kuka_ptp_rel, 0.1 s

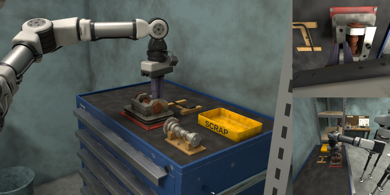R joints -31 111 92 84 68 90 -131, 792 -121 1038, 0 -1 -100, -98 19 0, 12. Torso joints 635. Base. Camera -35 -618 1357, 79 52 -32, 55 -84 -1

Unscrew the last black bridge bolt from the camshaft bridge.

PTP_REL {A1 0.22, A2 0.09, A3 0.20, A4 -0.18, A5 0.23, A6 -0.04, A7 -8.61}
GRIP(26.6)
SET_torso({t1 1.0})
